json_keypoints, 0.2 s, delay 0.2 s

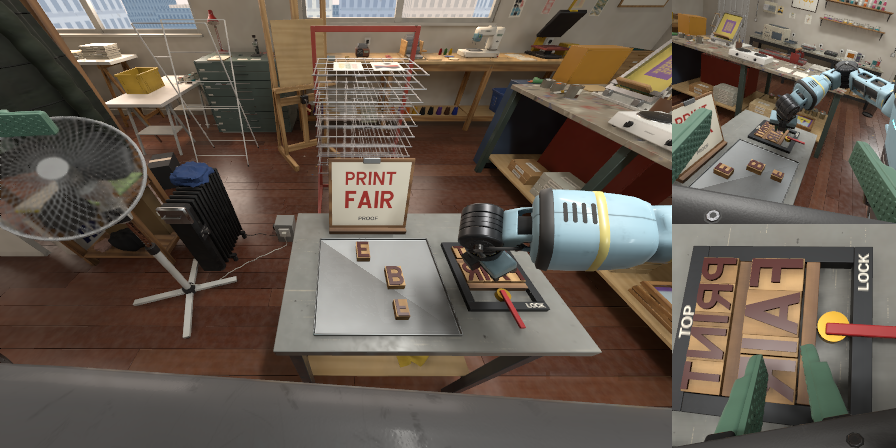R 460 -354 74, 18 -53 -83, -94 -33 1, 28. L 275 291 456, 36 -93 -7, -93 -36 -1, 110. Base. Camera 123 5 543, 71 4 -71, 6 -100 0
{"right": {"points": [438.6, -290.8, 173.9, 482.5, -346.3, 74.0, 437.1, -362.1, 74.4]}, "left": {"points": [232.4, 402.9, 464.1, 214.3, 267.9, 455.4, 335.8, 314.2, 456.8]}, "base": [0.0, 0.0, 0.000]}

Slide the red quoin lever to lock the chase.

{"right": {"points": [394.5, -310.5, 177.9, 453.9, -351.0, 78.8, 415.7, -380.3, 79.6]}, "left": {"points": [232.5, 402.9, 464.2, 214.4, 268.0, 455.4, 335.9, 314.2, 456.8]}, "base": [0.0, -0.2, 0.000]}
